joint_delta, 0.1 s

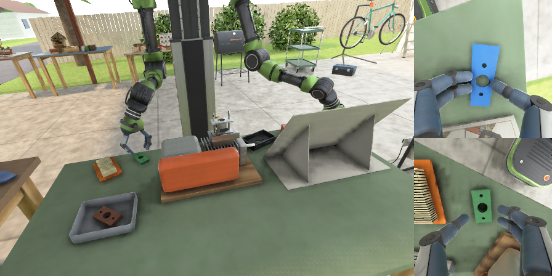R joints 8 -6 100 -32 -69 -124, 454 -326 58, 0 0 -100, -52 85 0, 50, tips 0 -34 146, 12 33 147, -12 33 147. L joints 37 14 67 -28 -49 -134, 472 564 2, 0 0 -100, 33 94 0, 27, tips 0 20 130, 12 -25 131, -12 -25 131. Torso joints 672. Base. Camera 1223 -143 532, -85 13 -52, 18 98 -6

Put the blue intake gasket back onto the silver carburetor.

R500500500500500500501t500500500i500500500m500500499 L500500497500500501485t500497498i500503499m500504499 B500500500
